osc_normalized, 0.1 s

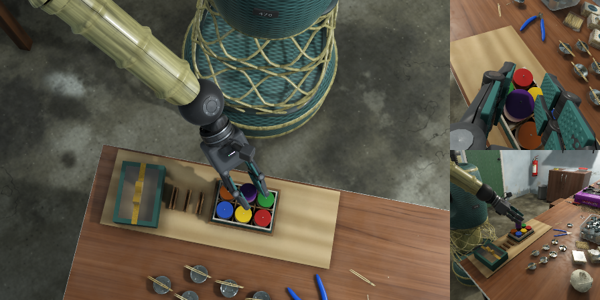R 628 26 119, 54 51 -67, 68 -73 -1, 35. Camera 823 3 1236, -24 -4 -97, -16 99 0

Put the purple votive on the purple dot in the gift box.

[0.000, 0.000, -0.034, 0.000, 0.000, 0.000, 0.43]
